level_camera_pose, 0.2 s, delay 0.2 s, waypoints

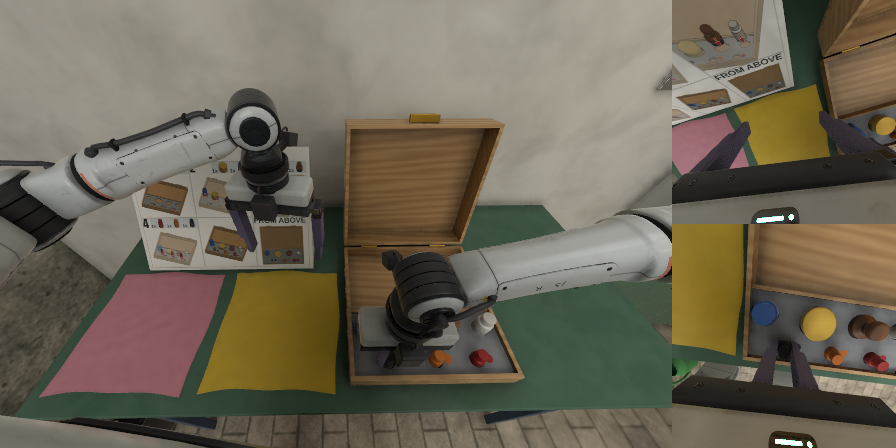R 98 495 133, 0 100 0, 100 0 1, 22. L -104 388 306, 0 100 0, 99 0 -14, 128. Base. Head 8 46. Camera 538, 0 72 69, 100 0 0
R525624283500600500600500501022 L474597327500600500599500486128 B500500500 E500500

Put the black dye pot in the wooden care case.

R525624283500600500600500501038 L474597327500600500599500486088
